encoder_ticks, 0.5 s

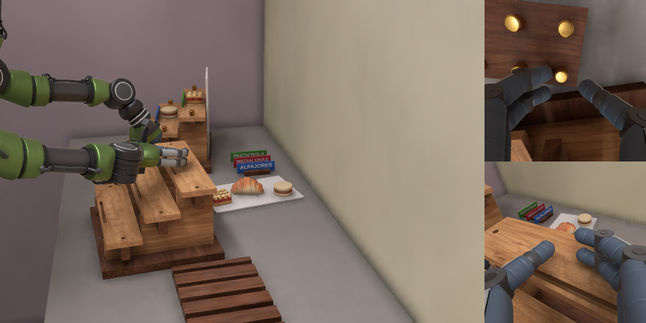R joints -30 -13 86 91 -46 -4, 449 94 208, 79 56 -26, 58 -82 0, 21, tips 0 -20 145, 12 18 147, -12 18 147. L joints 21 -17 96 25 -49 137, 380 300 81, -4 1 -100, 98 -19 -4, 27, tips 0 23 145, 12 -22 146, -12 -21 146. Torso joints 816. Base. Camera 308 -1334 753, 19 91 -37, 98 -21 0
1712,1901,3022,3084,1529,2007,21,0,-20,145,12,18,147,-12,18,147,2284,1855,3144,2335,1491,3604,27,0,23,145,12,-22,146,-12,-21,146,816,0,0,2048

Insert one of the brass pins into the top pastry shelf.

1712,1901,3021,3083,1529,2007,20,0,-20,145,12,19,146,-12,18,147,2286,1863,3101,2350,1521,3581,25,0,21,145,12,-20,146,-12,-19,147,816,0,0,2048
